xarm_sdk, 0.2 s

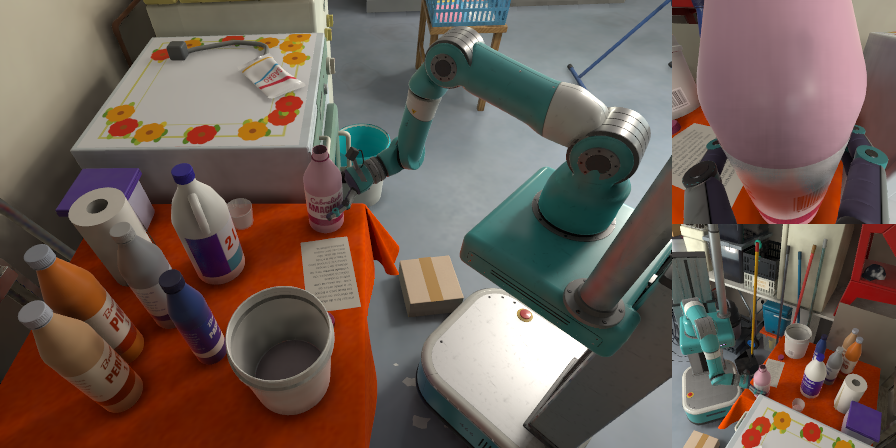R 487 279 779, 30 93 -21, 95 -30 0, 101, tips 0 -58 122, 10 57 123, -10 57 123. Camera -68 696 1462, 52 -42 -74, -68 -74 -5
arm.set_servo_cartesian([486.5, 278.7, 779.5, 179.1, -77.8, 73.2])
arm.set_gripper_position(809)
arm.move_thumb(0.0, -58.3, 122.0)
arm.move_index(9.7, 57.3, 123.2)
arm.move_middle(-9.7, 56.7, 123.0)

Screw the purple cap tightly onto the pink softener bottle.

arm.set_gripper_position(804)
arm.move_thumb(0.0, -57.4, 122.0)
arm.move_index(9.7, 57.2, 123.3)
arm.move_middle(-9.7, 56.5, 123.0)
